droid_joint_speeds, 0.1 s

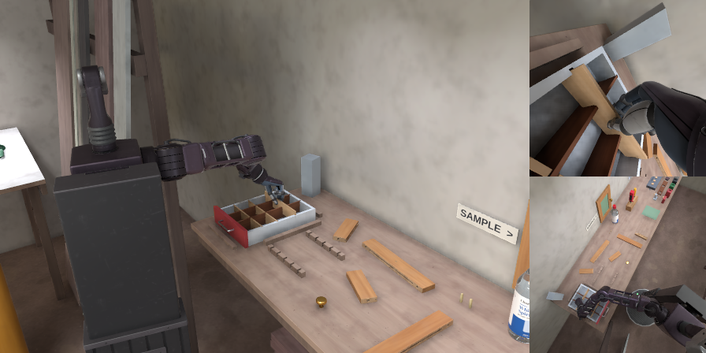R joints 70 67 -105 65 52 -71 88, 402 -586 923, -33 -10 -94, 24 -97 2, 0, tips 13 35 105, 21 47 105, 8 47 106, -8 32 50, -18 34 44. Torso joints 780. Base. Camera -1212 -49 1796, 87 -27 -41, -31 -95 -5

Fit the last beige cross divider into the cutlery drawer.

[-0.07, -0.05, -0.03, -0.01, -0.11, 0.00, 0.15, 0.99, 0.000, 0.000, 0.000, 0.000, 0.000, 0.000, 0.000, 0.000, 0.000, 0.000, 0.000, 0.000, 0.000, 0.000, 0.000, 0.000, 0.000, 0.000, 0.00]
